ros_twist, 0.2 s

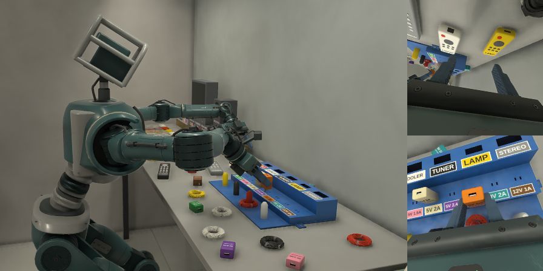R 491 -256 85, 71 -1 -70, -1 -100 0, 35. L 634 227 79, 15 -71 -68, 98 20 0, 71. Base. Camera -77 -1346 463, 31 93 -19, 95 -31 2

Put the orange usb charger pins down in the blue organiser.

right_twist: {linear: {x: 0.000, y: 0.000, z: 0.000}, angular: {x: 0.00, y: 0.00, z: 0.00}}
right_gripper: {position: 0.001}
left_twist: {linear: {x: 0.000, y: 0.000, z: 0.000}, angular: {x: 0.00, y: 0.00, z: 0.00}}
left_gripper: {position: 0.071}
cmd_vel: {linear: {x: 0.009, y: 0.001}, angular: {z: 0.00}}
